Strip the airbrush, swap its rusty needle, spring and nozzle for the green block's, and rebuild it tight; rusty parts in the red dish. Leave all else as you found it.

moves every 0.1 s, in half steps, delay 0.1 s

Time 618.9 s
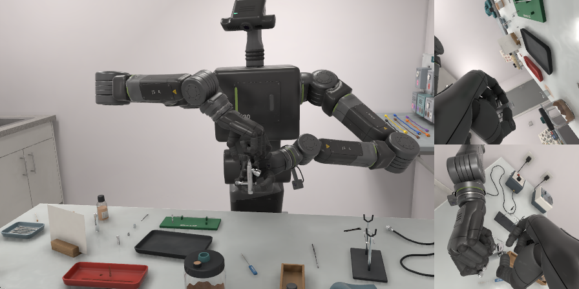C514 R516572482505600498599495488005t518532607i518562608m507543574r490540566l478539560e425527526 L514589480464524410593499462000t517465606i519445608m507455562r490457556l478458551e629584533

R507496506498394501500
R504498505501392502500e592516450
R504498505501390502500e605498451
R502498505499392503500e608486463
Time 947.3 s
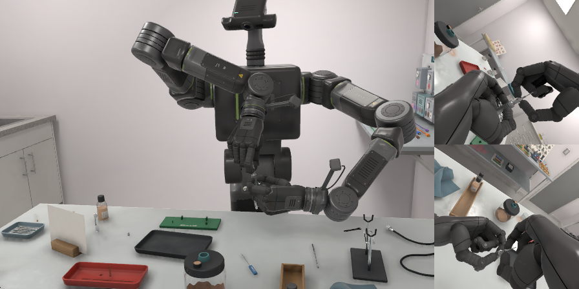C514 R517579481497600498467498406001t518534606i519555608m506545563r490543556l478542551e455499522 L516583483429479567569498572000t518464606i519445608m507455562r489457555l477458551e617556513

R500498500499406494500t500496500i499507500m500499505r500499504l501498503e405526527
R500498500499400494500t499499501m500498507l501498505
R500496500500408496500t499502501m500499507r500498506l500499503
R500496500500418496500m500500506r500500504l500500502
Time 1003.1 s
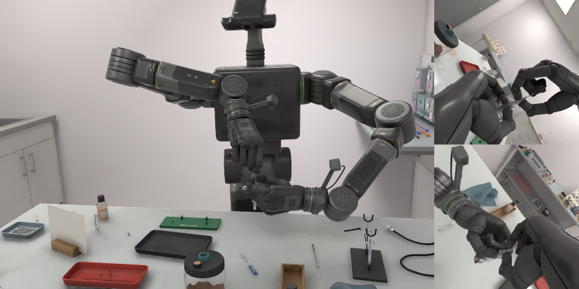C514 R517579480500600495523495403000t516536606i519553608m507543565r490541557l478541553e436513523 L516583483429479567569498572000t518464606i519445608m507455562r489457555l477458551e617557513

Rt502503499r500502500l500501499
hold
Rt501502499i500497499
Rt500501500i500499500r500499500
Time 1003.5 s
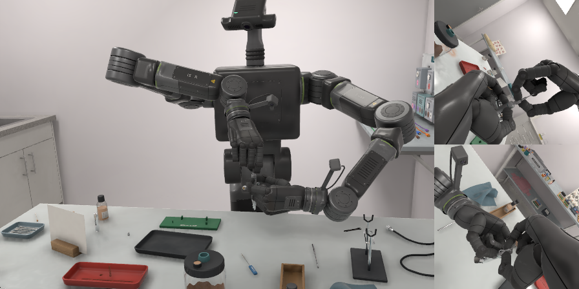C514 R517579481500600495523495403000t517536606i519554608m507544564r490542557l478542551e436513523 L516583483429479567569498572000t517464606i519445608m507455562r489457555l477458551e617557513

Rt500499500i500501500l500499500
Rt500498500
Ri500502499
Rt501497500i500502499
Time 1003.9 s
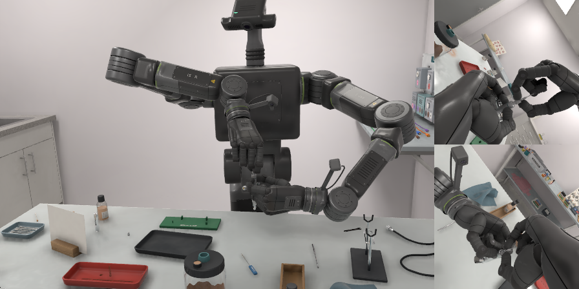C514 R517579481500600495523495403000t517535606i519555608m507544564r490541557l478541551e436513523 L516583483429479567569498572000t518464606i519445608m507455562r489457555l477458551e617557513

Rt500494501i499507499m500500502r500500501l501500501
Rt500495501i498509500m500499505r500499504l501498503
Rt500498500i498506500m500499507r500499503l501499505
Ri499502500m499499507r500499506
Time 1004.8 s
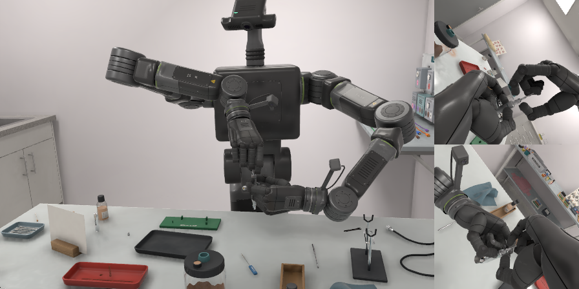C514 R517579481500600495523495403008t517530606i518564608m507543573r490540565l478539558e436513523 L516583483429479567569498572000t518464606i519445608m507455562r489457555l477458551e617557513

Rl500500501
Rl501500501
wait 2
R501492502t501499500i500501500
R501482502
R497468503e496480511
R491460504500498500500e488478516
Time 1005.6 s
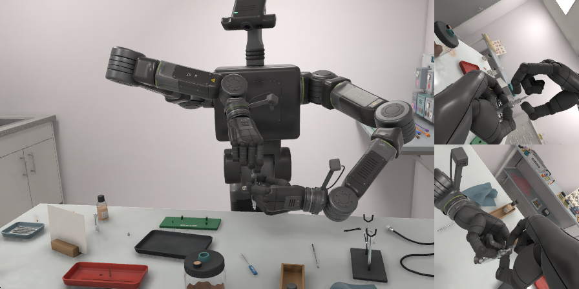C514 R517578481500600495523495403010t518530606i518565608m506544574r490540566l479539559e436512523 L516583483429479567569498572000t518464606i519445608m507455562r489457555l477458551e617557513

R474464509500490500500e466488526
R451474513500484500500e441500539
R427490517499478498500e419516555
R410502520499472498500
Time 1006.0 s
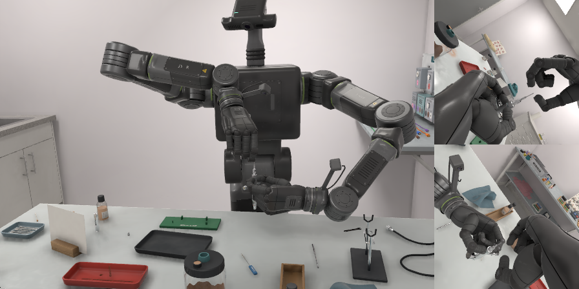C514 R512571482500600495529495404010t518529606i518565608m506544574r490540566l479539559e429509529 L516583483429479567569498572000t518464606i519445608m507455562r489457555l477458551e617557513

R403512523500468500500
R404520525500468500500 Lt504481489
R405526522500470500500
R405532522500470500500
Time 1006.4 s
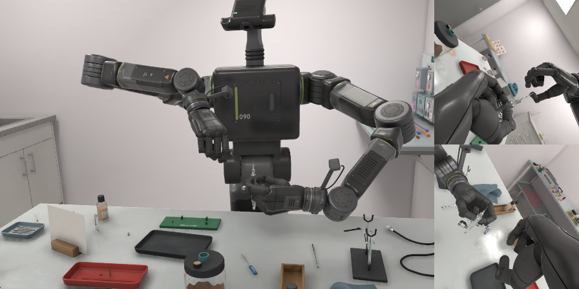C514 R493573486502600495548494413010t518529606i518565608m506544574r490540566l479539559e410518544 L516583483429479567569498572000t518464606i519445608m507455562r489457555l477458551e617557513

R405538522500468500500e447546587
R405546522500468500500
R405552522500468500500
R405560522501468502500
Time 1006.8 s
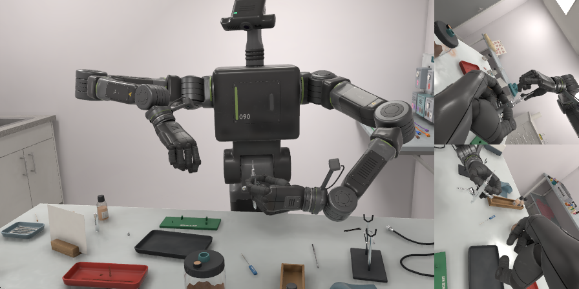C514 R473581490504600495566494425010t518529606i518565608m506544574r490540566l479539559e398528563 L516583483429479567569498572000t519464606i519445608m507455562r489457555l477458551e617557513

R405566522501468502500
R405574522500468500500
R407582522500466500500
R409588521498468501500
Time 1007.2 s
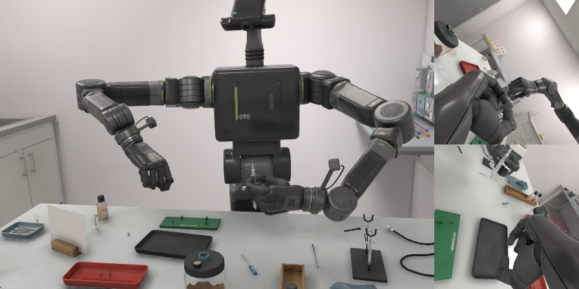C514 R453595495505600497581494441010t518529606i518565608m506544574r490540566l479539559e393537575 L516583483429479567569498572000t519464606i519445608m507455562r489457555l477458551e617557513

R417588519498470501500
R428586516498476501500
R455570511501482502500e503506477
R475556507501490502500e504500479
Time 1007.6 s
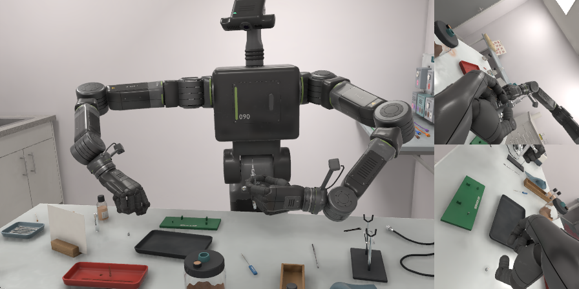C514 R435614498506600497591493459010t518529606i518565608m506544574r490540566l479539559e393540577 L516583483429479567569498572000t519464606i519445608m507455562r489457555l477458551e617557513

R493532503e503502483
R499518503
R503506503
hold
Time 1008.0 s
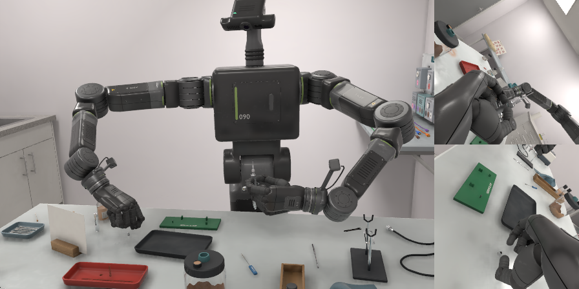C514 R432623499506600498593494463010t518529606i518565608m506544574r490540566l479539559e394541573 L516583483429479567569498572000t519464606i519445608m507455562r489457555l477458551e617557513

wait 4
R503496503
hold
hold
hold
R503500501
R503504501
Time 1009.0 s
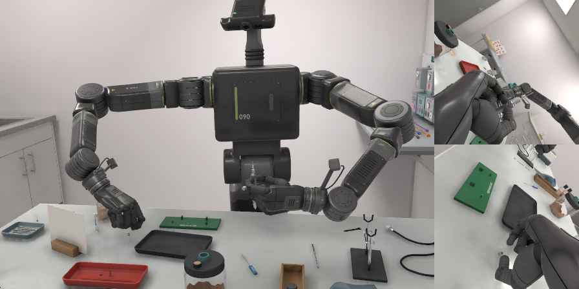C514 R432623499506600498593494463010t518529606i518565608m506544574r490540566l479539559e394541573 L516583483429479567569498572000t519464606i519445608m507455562r489457555l477458551e617557513

R503512501
R503514501498500501500
R503512501
R503506501
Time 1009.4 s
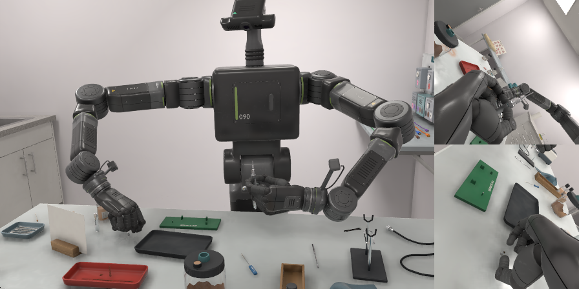C514 R432626499506600498593494463010t518529606i518565608m506544574r490540566l479539559e394542572 L516583483429479567569498572000t519464606i519445608m507455562r489457555l477458551e617557513

R501502502
hold
hold
hold
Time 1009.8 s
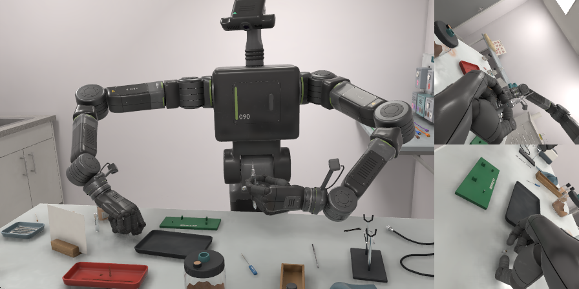C514 R432627499505600497593494463010t518529606i518565608m506544574r490540566l479539559e394542572 L516583483429479567569498572000t519464606i519445608m507455562r489457555l477458551e617557513

Rt500505500i501495500
R503498503
Ri500495500
Ri500495500
Ri500495500
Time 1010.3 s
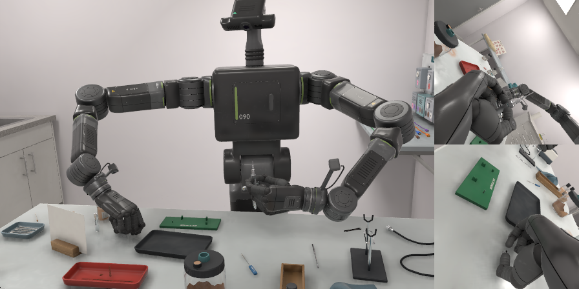C514 R432627499505600497593494463003t518534606i518560608m506544574r490540566l479539559e394542572 L516583483429479567569498572000t519464606i519445608m507455562r489457555l477458551e617557513

Rt500501500i501495500
Rt500503500i501495500
Ri501495500
Rt499503500
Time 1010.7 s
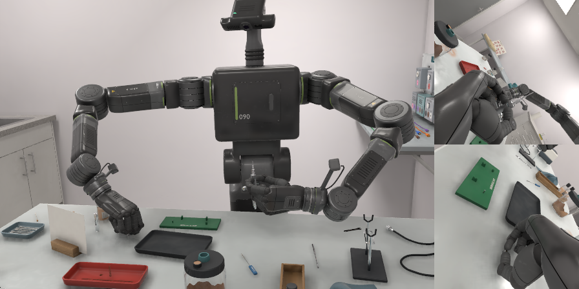C514 R432627499505600497593494463000t518536606i519554608m506544574r490540566l479539559e394542572 L516583483429479567569498572000t519464606i519445608m507455562r489457555l477458551e617557513

Rt500500499i500499499
Ri500499498m500500498r500501498l500500499
Rt500502498i500497498m500500497r500500497l500500498
Rt500503499m500500497l500500497
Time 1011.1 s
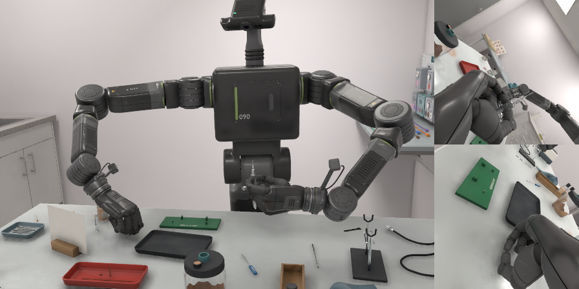C514 R432627499505600497593494463000t518536606i519552607m507544573r490540565l479539559e394542572 L516583483429479567569498572000t519464606i519445608m507455562r489457555l477458551e617557513

Ri500498500m500500497r500500497
hold
hold
hold
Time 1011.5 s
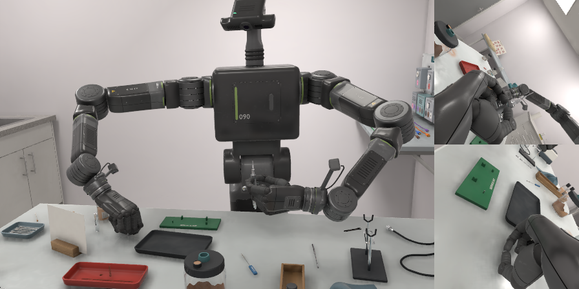C514 R432627499505600497593494463000t517537606i519552608m507544570r490540562l479539556e394542572 L516583483429479567569498572000t519464606i519445608m507455562r489457555l477458551e617557513

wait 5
R503490501t501501500
R503480501500498500500
R511462500500494500500
R523442498500488500500r499501501
